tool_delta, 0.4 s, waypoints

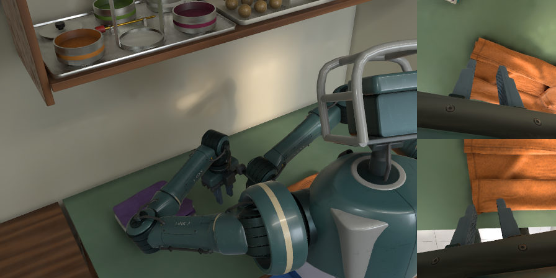R 93 955 913, -3 98 19, 72 -10 68, 30. L 9 953 1007, 10 99 6, 73 -11 67, 31. Base. Camera 1075, -2 59 80, 100 4 0

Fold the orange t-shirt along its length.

R500500500 L500500500 B474551442
